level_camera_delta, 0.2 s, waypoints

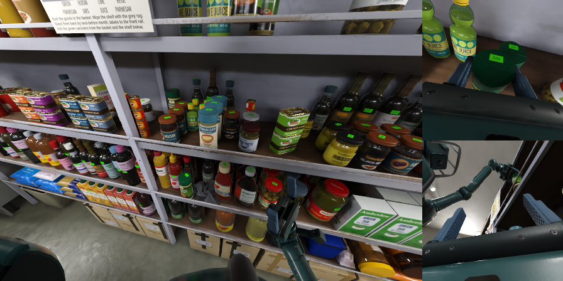R 183 324 213, -28 -96 7, 67 -14 73, 105. L 78 -171 430, 22 43 87, 97 -1 -24, 66. Base. Head 10 35. Camera 1439, 0 57 82, 100 0 0

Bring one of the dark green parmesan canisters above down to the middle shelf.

R500500500 L500479500501500500491 B500500500
